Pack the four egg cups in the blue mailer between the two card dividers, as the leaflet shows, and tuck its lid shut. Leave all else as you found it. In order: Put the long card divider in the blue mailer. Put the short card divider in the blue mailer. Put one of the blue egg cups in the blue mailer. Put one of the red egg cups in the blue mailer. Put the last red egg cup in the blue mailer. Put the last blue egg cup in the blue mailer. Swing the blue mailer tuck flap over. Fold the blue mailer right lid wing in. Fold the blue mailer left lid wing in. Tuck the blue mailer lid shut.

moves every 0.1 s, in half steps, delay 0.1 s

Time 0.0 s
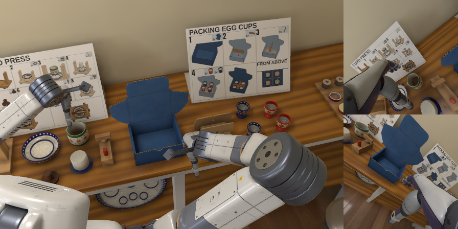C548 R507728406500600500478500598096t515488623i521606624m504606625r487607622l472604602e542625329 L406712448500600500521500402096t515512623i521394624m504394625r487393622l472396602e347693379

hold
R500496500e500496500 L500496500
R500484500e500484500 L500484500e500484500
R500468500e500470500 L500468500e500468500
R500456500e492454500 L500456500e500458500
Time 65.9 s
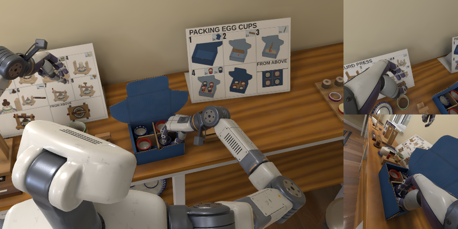C548 R490749440474597503411475538010t514536624i523561626m506560625r490541558l478541552e564713361 L406685461549587511522500402023t515472624i524435626m506435625r490460566l478461560e341683374

R508446498t500497500r500500501l501500502e518474505
R508420500t500499500r500500502
R514414510492508506500t501501500r500499503 L514498498502500498500e502498502
R527426527479522517500r500500502l500500502 L542496497502500494500e512498512
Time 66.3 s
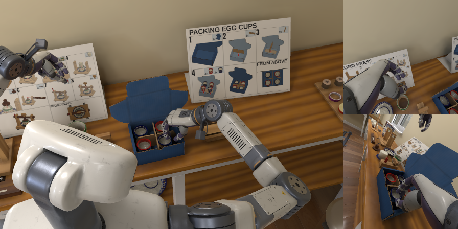C548 R492739440474597503411475538014t514532624i523561626m506560625r490540560l478540554e567709362 L406685461549587511522500402023t515472624i524435626m506435625r490460566l478461560e341683374

R543446543467534525500r500500502 L570494498502500492500
R554460554461540531500r500500502 L586492497502498490500
R556466558459542533500r500500502l500500502 L592490497504498490500
R556464558459542533500r500500502 L594490495504498490500
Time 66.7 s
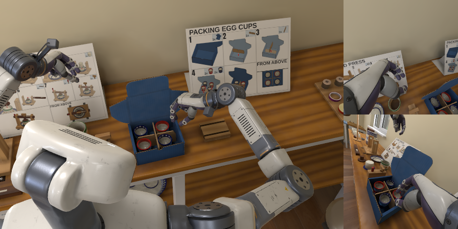C548 R499726447458590491426472561012t515533624i523561626m506560625r490540563l478540555e568705365 L419684460553584512522500402023t515472624i524435626m506435625r490460566l478461560e346684378

R554466558459540531500r500500502 L592492495504498488500
R552468558459540531500r500500502l500500502 L594492495502498488500
R542470563459542531500 L588502497502498490500
R532472567459542531500 L576514502502500494500e545508521
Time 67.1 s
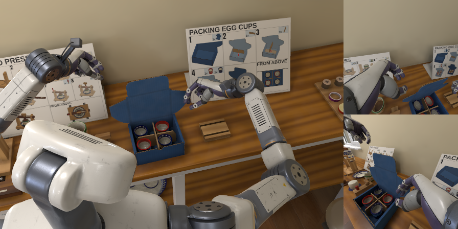C548 R509718459434573482454480587012t515533624i523561626m506560625r490540565l478540558e566703369 L439682459560579514524500403023t515472624i524435626m506435625r490460566l478461560e357686385

R512482562467534525500l501499501 L560528504502500496500e534512513
R489494548480522515500 L544534507
R481502531490512506500 L528530505
R486502512 L512514504
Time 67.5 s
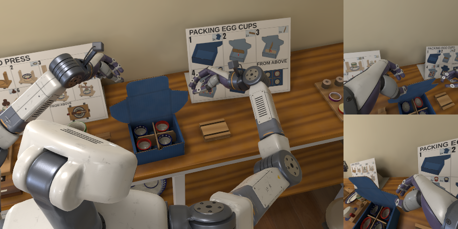C548 R512713472418555484478496598012t515533624i523561626m506560625r490540566l479540559e561700375 L452686460562577515524500403023t515472624i524435626m506435625r490460566l478461560e365689388

R496502502 L502504500
L500500498
hold
hold
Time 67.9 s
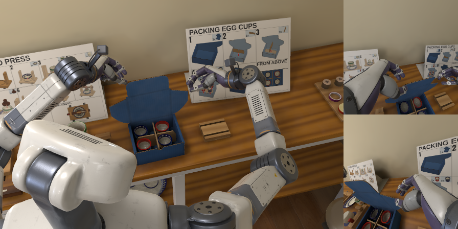C548 R511714473417554485481498598012t515533624i523561626m506560625r490540566l479539559e560700376 L454688460562577515524500403023t515472624i524435626m506435625r490460566l478461560e367690388

Rt500495500i500505500m500505500 L516516504t500499500i500501500
L530530505500502500500t500494499i499504499m500502499r500499499l501499499
L536538505t500499500i500501500m501500500l501500500
L528532505t500496499i500503499m500502499r500500499l500500499
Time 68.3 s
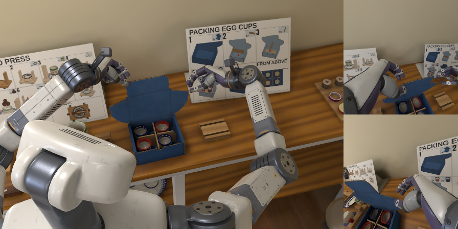C548 R510714473417554485481497598019t515530624i523564626m506564625r490540566l479539559e560701376 L457691460562577515523500403020t515471624i524436625m506435625r490460566l479461560e369691389

L516522504t500501500i500499500m500499500r500500501l500500501
Lt500497500i500502500m500501500r499500500l500500499
L500500500t500493498i499503499m500503499r500500497l500500498
Lt501492498i499504499r500500497l501500497
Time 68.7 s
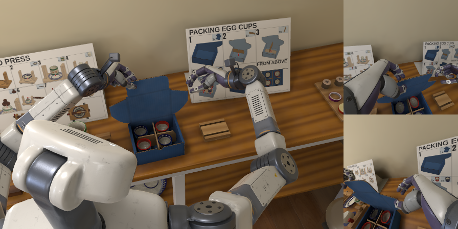C548 R510714473417554485481497598022t515529624i523566626m506565625r490540566l479539559e560701376 L461696461562577515523500403017t515469624i524437625m506436625r490460566l479461560e372694389

Lt500498501i500503501m500503501r500500501l500500501
Li501501501
Lt499501501i501503500m500503501l500500502
Lt500497500i500505500m500505500
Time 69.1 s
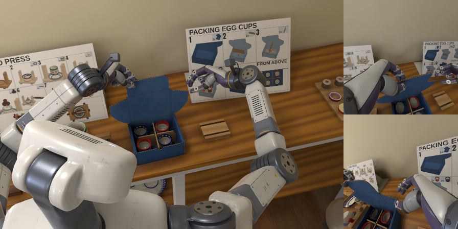C548 R510714473417554485481497598022t515529624i523566626m506565625r490540566l479539559e560701376 L461696461562577515523500403008t516463624i523441625m506439625r490460565l479461558e372694389

Lt500496500m500505500
Li500505500m500505500
Lt500496500m500505500
Lt500499499i500502499m500500499
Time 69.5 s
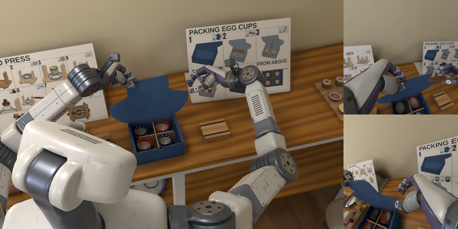C548 R510714473417554485481497598022t515529624i523566626m506565625r490540566l479539559e560701376 L461696461562577515523500403002t515461625i524446626m506445625r490460566l479461560e372694389

Lt501488496i498505498m499504498r500500499l500500499
Lt502478491i497510496m499508495r500500497l501500497
L500500498502500500500t503472487i497514494m499512494
L504502484518500503500t503474487r500500497l501499497
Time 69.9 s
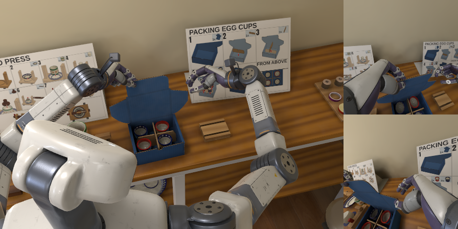C548 R510714473417554485481497598022t515529624i523566626m506565625r490540566l479539559e560701376 L461696461562577515523500403000t515459624i524447626m506446625r490460564l479461558e372694389

L507504468534500509500i496515493m499512493r500500497l501500497
L511506458542500511500t503474488m499512494l500500498e479530479
L511512460544500511500r500500497l500500498e481532477
R500500500 L509518462544500511500
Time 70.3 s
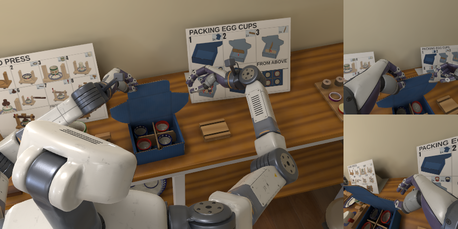C548 R511714473417554485481497598022t515529624i523566626m506565625r490540566l479539559e560701376 L462696455558574534523525406000t516459624i524447626m506447624r490460561l479461555e369698386

L507524466544500511500r500499497l500499498
L507530470544500513500
L507538474544500513500
L505544478544500513500t501476488i495518492r500499499l500499499e495550460
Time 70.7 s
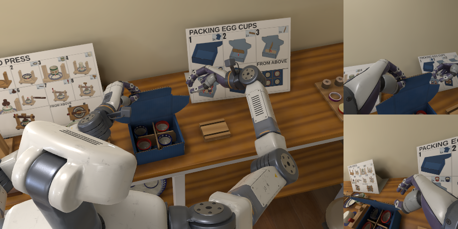C548 R510713473417554485481497598022t515529624i523566626m506565625r490540566l479539559e560701376 L464698449553563557519557420000t517458624i524445626m506447625r490459558l479460552e366706380

L506550484542500513500e495546460
L504556490540498511500t502476488i498517493m499513493r500499499l500499499e499546460
L500558496538498511500
L500558500538500511500
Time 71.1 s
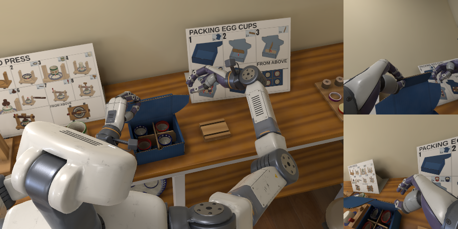C548 R511713473417554485481497598022t515529624i523566626m506565625r490540566l479539559e560700376 L465703444549547573515578440000t517456623i518444626m506444626r490458557l478459551e366716372

L500548500534500509500r499499499
L502534500520500505500
Lt503474487i500515494
L500514504
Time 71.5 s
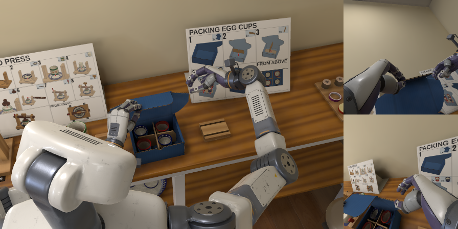C548 R510713473417554485481497598022t515529624i523566626m506565625r490540566l479539559e560701376 L465709444547530583510592461000t516458624i521446626m506443626r490457556l478458551e366722367

L500512504498500500500
hold
Lt505473487
L500508506492500500500t504479491i497511495m499512494
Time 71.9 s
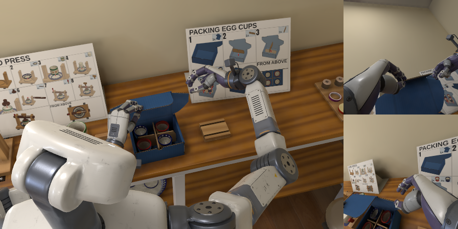C548 R510713473417554485481497598022t515529624i523566626m506565625r490540566l479539559e560700376 L465710444547529584510592462000t516458624i524447626m506443626r490457556l478458551e366722366

L498494510478500497500t501493498i499504499m500504499e496488512
L498478514464500491500t500501500i500499500m500499500e497478522
L498472516460500491500t500502499i500496500m500497500e499472526
L498472514464500493500t500504500i500495500m500495500e499472528
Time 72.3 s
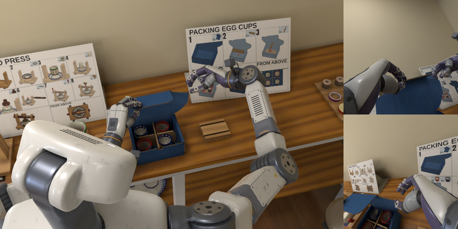C548 R510714473417554485481497598022t515529624i523566626m506565625r490540566l479539559e560701376 L465707445548541578513584447002t516461624i525446626m507442626r490457556l478458551e366720368

L496472514468500493500t500510500i500489500m500491500r500500503l501502502e499470528
L497474518470500493500i500489499r500501504l501503503e501468528
L495474520470500493500t499506500i499491498m500498499r500502507l501502506e501464528
L493474518472500493500i499499499r500501504
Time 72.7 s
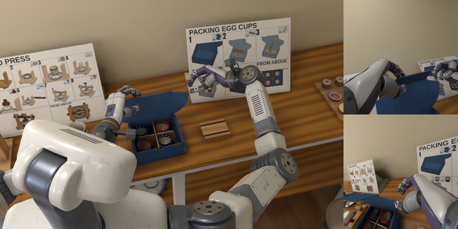C548 R510713473417554485481497598022t515529624i523566626m506565625r490540566l479539559e560700376 L464702448551555566517569429021t516469624i524434625m507433626r490458559l479461554e366714374

L482470497482500497500i499502501r500499503l500500503
L465470479490500496500i500503501r500500502l500500502
L435488480482502487500r500500502
L410508497469504473500l500500502e415480459
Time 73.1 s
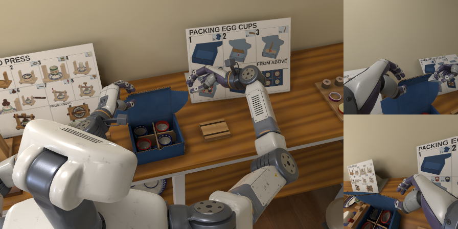C548 R511714473417554485481497598022t515529624i523566626m506565625r490540566l479539559e560700376 L460697447552561559519560422021t515470624i524435625m507435625r490458564l478461558e363708377

L396528511459506465500r500501501e402472447
L393538519455506461500r500501501e408468441
L411550529455506461500l501500500e432472452
L437560536457504463500r500500501e459480471
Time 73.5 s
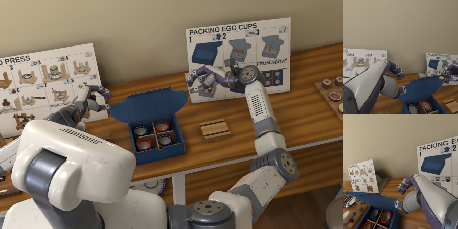C548 R510714473417554485481497598022t515529624i523566626m506565625r490540566l479539559e560700376 L438703448571560537527526407021t515471624i524435625m507435625r490460565l478461560e345704366

L475558533471502475500
L503544522486502488500
L512526510
L506508502
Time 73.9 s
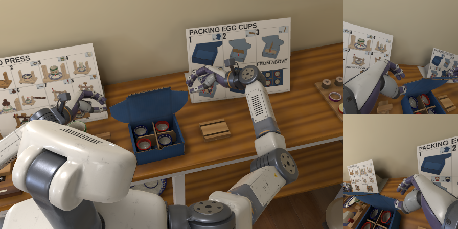C548 R510714473417554485481497598022t515529624i523566626m506565625r490540566l479539559e560701376 L434713454580554525527505404021t515471624i524435625m507435625r490460566l479461560e340702363

hold
hold
hold
hold
hold
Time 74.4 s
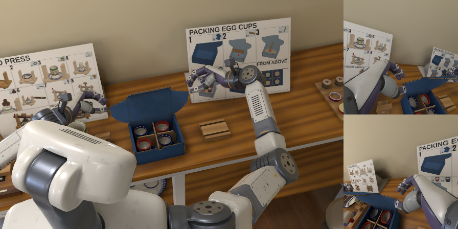C548 R510714473417554485481497598022t515529624i523566626m506565625r490540566l479539559e560701376 L435713454580554525527505404021t515471624i524435625m507435625r490460566l479461560e341703363

R484512494502498500500t500503500i500498500m500499500 L514512508498500500500t500498500i500501500
R468522489t501507499i500496499m500497499r500501498l500500499 L528524515498502498500t501493498i499503499m499503499r500500498l500500498
R462528489t500503500i500498500m500499500r500501500l500499500 L537528517t500498500i500501500m500501500r500501500l500499500
R468524493t500506498i500496499m500497499r500500499l500500499 L532524513t500495499i500503500m500503500r500500499l500500499
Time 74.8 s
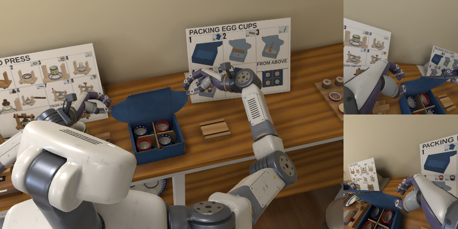C548 R506716472418554485480497598015t516533624i523563625m506563625r490540565l479539559e559703375 L438717456581554524526504404015t515467623i523437625m506437624r490460565l479461559e344704365

R480516495t499497501i500501501m500500501r500500501l500500501 L520514505t501493498i500504499m500504499r500500497l501500497
R492504498i500501500 Lt500503501i500499500m500500501r500500501l500500501
Rr500500501 Lm500498501
L500500500t499507502i500497501r500500502l500500502
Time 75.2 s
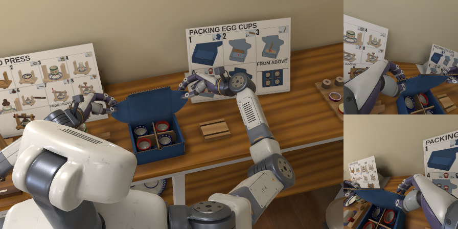C548 R502719471418554485480497598017t515531624i523563625m506563625r490540566l478539560e558705374 L442719457581554524526504404012t516465623i523438625m506438625r490460565l479461558e348707367

Rt500506500i500495500m500495500 Lt500497500i500503500m500505500
Ri500496500 Lt500495500i500504500m500505500
Rt500506500i500495500m500494500 Lt500495500i500505500m500505500
Rt500506500i500495500m500494500 Lt500496500i500504500m500505500
